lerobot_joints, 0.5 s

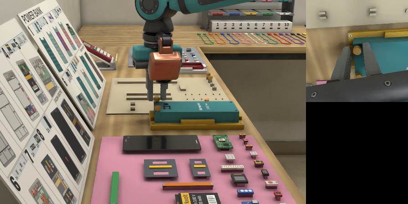R joints 16 17 87 0 76 -129, 796 -213 880, 0 0 -100, -92 -39 0, 21. Camera 606 818 1208, 18 -93 -31, -98 -19 1
{"j1.pos": 16.2, "j2.pos": 17.2, "j3.pos": 86.6, "j4.pos": 0.3, "j5.pos": 76.0, "j6.pos": -129.3, "grip.pos": 19}

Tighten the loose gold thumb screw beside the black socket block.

{"j1.pos": 16.2, "j2.pos": 17.2, "j3.pos": 86.5, "j4.pos": 0.3, "j5.pos": 76.2, "j6.pos": -154.5, "grip.pos": 0}
